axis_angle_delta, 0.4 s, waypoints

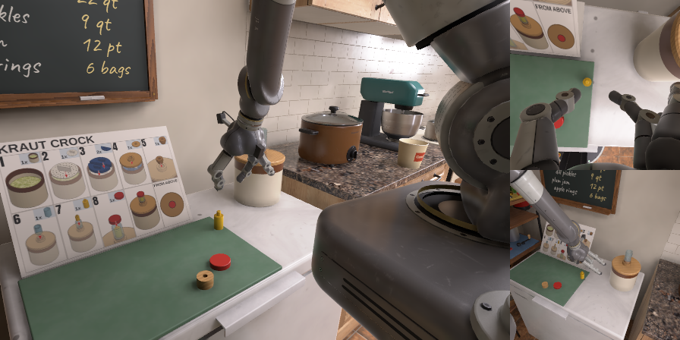R 608 36 165, 38 4 -92, 22 -98 5, 49, tips 0 -37 176, 30 124 157, 0 35 178, -30 123 159. Camera -83 398 472, 80 -50 -34, -52 -85 5

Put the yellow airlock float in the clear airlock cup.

position: -0.3 1.7 -4.0; rotation: 0.29 -0.17 0.94 2.1; gripper: 5.0; thumb: 0.0 0.0 0.0; index: 0.0 0.0 0.0; middle: 0.0 -0.1 0.0; ring: 0.0 0.2 -0.2
